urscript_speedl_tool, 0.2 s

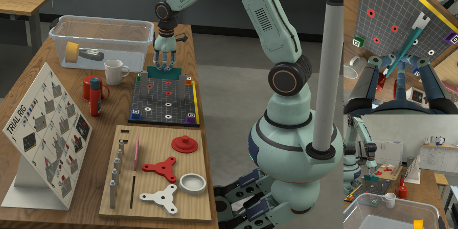R 26 704 1512, 2 100 8, 2 8 -100, 2, tips 0 -11 146, 5 5 146, -6 5 144. Base. Camera 862, 4 52 85, 100 -8 0

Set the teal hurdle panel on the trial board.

speedl(in_tool([-0.001, 0.014, 0.143, 0.00, 0.00, 0.00]), a=5)
rq_move(249)
set_thumb([0.000, 0.000, 0.000])
set_index([0.000, 0.000, 0.000])
set_middle([0.000, 0.000, 0.000])
set_base([0.000, 0.000, 0.00])
